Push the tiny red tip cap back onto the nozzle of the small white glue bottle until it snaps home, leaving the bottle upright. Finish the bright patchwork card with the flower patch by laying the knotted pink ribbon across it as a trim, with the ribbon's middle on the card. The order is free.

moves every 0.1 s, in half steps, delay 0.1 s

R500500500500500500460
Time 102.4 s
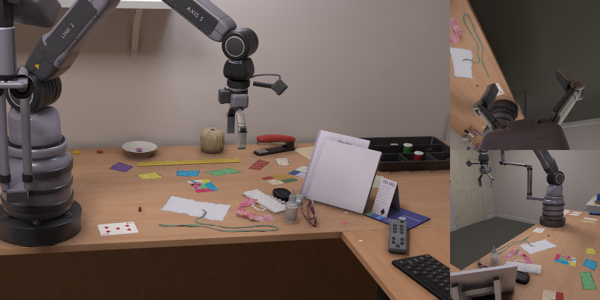C519 R510619613500600500520500402092

R495504507500500500460
R489512517500500502460
R478522533
R465534550501498504500
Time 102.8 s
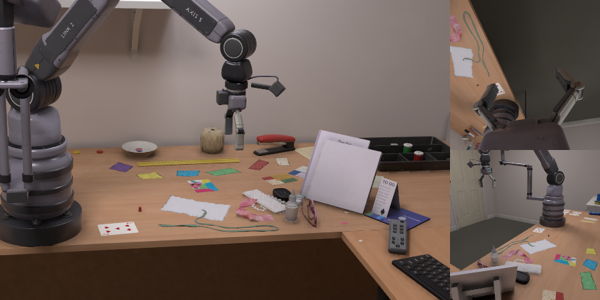C519 R508621615499600500520500402092

R456542564502498508500
R451548571502498510460
R448550576500498512460
R447554578500496512460
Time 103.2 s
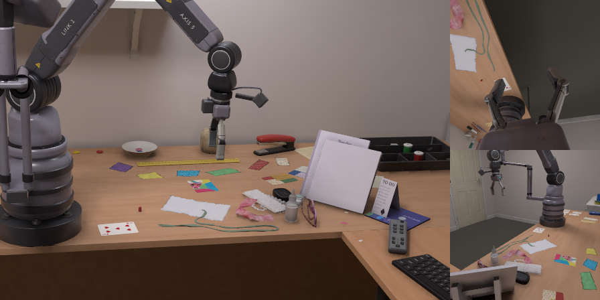C519 R498630629494600501521502402067

R447554578501496514466
R445552579501496516500
R447552578499494516500
R447552578497492517500
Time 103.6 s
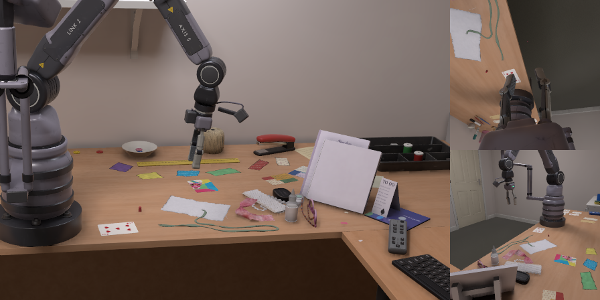C519 R487642646483599500524504403030

R446552576496490519500
R446554576496488519500
R446554576494484520500
R447554578491482518500
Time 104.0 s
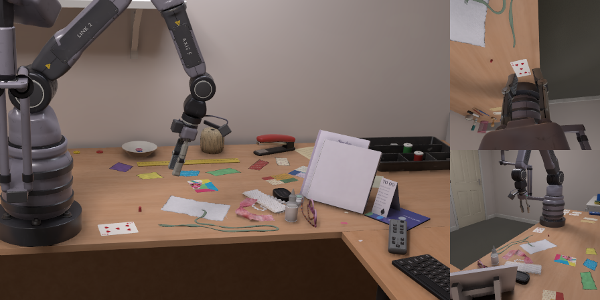C519 R475653662470595495531505405028

R446552576491482516500
R448554576491480516500
R453560569491480514500
R459568559490482510500
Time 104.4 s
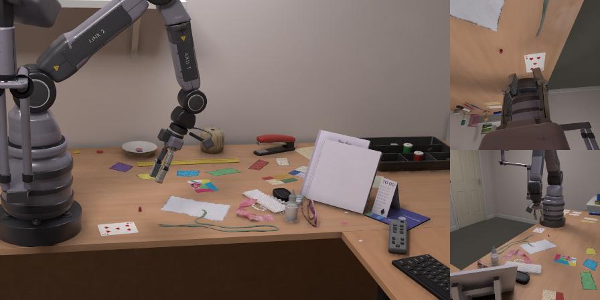C519 R464665678460590483544502410028

R466570546491486508500
R471570539495490505500
R481558528498496502500
R488540519
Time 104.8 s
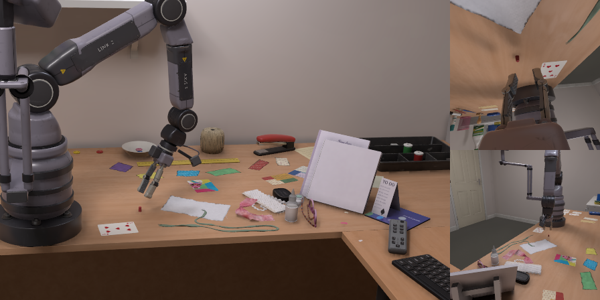C519 R457679688458587474552500415028

R494522509500500500500
R497512505
R498506502
hold
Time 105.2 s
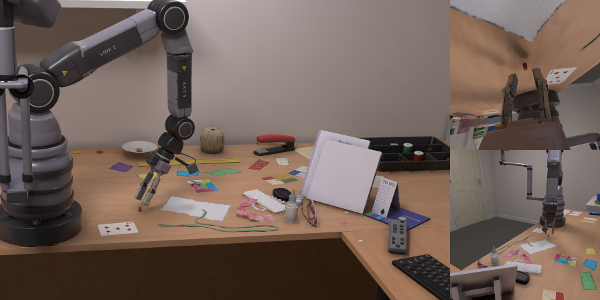C519 R456684690457587474552500415028

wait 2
R497502496
R494504493
R494506493
R495508495
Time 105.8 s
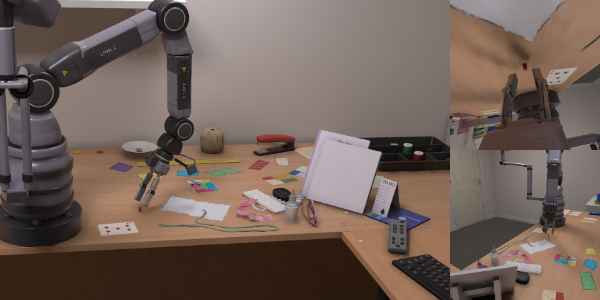C519 R456684689457587474552500415028

R497510495
R497510495
R500510498
R500510500
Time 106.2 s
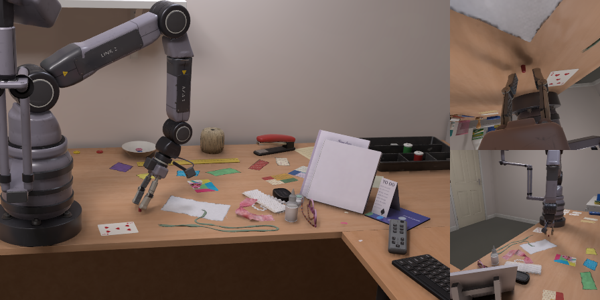C519 R455686688457587474552500415028

R500512500
R500512500
R500512500
R500510500
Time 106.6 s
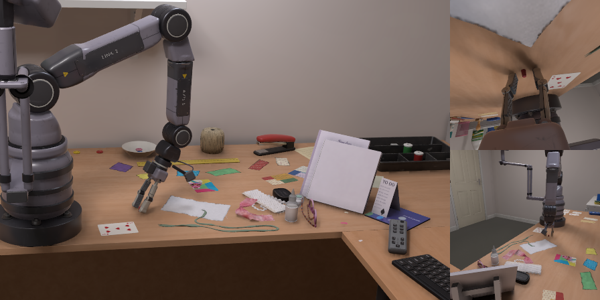C519 R455689688458587474552500415028

R500500500
hold
hold
hold
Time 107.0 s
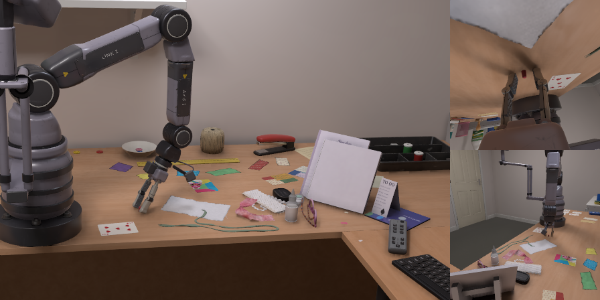C519 R455689688458587474552500415028

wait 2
R498500498500500500472
hold
R500500500
hold
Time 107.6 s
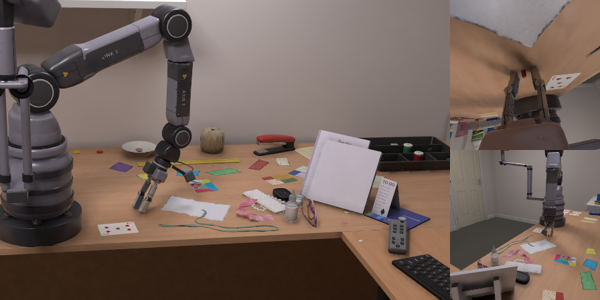C519 R455689688458587474552500415018

hold
hold
hold
hold
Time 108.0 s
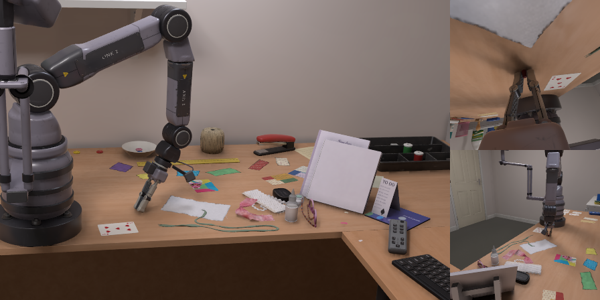C519 R455689688458587474552500415007

R500496500
R500484500
R502466500502498500500
R513446502504492499500
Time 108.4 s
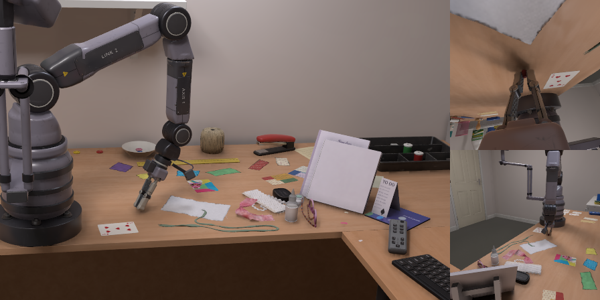C519 R455687688458587474552500415007

R527434501506486499500
R551432502508474500500
R574436501510464498500
R588444502512456498500
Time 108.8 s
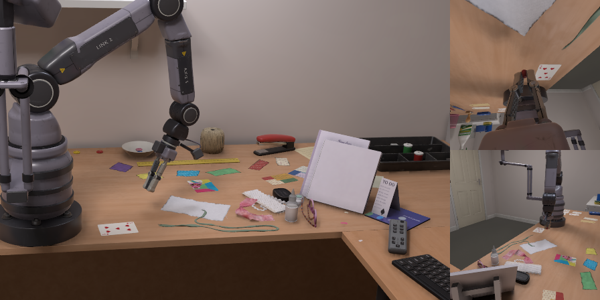C519 R460675688461588473561503421007

R592452502509452496500
R597462503509450494500
R600474502507448494500
R607486503505444495500
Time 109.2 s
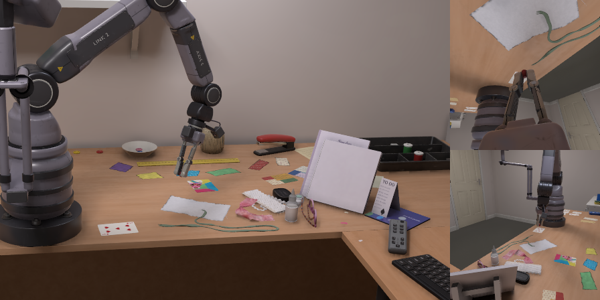C519 R482664688475592468587507451007

R607496503501444496500
R607502503499444496500
R604504501497446496500
R604504501495448495500
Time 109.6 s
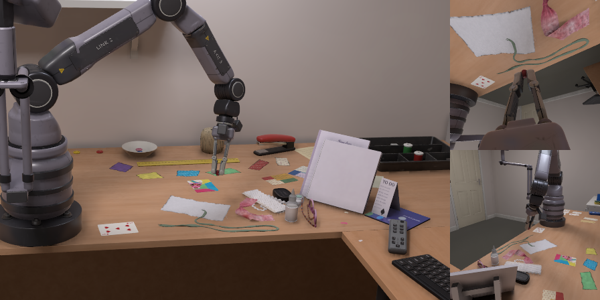C519 R505663689492592462599505490007

R605504503493450493500
R607506503491454494500
R604506501489460494500
R595504503488468492500
